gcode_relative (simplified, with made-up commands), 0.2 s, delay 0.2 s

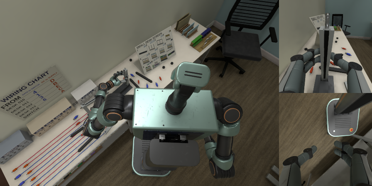R 130 -256 33, -5 4 -100, 2 100 4, 45, tips 0 -31 145, 12 30 146, -12 30 146. L 508 267 197, 73 -60 -32, -64 -77 -2, 18, tips 0 18 144, 12 -17 146, -12 -17 146. Base. Camera -170 125 1271, 44 2 -90, 4 -100 0

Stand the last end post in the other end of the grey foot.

T1 G91 G1 X0.0 Y0.0 Z0.0 A0.0 B0.0 C0.0 S44.9
T2 G91 G1 X0.2 Y-0.3 Z0.5 A0.0 B0.0 C0.0 S3.6
T2 M100 (thumb) 0.0 21.2 11.5
T2 M100 (index) 0.0 -17.9 8.5
T2 M100 (middle) 0.0 -18.1 9.3
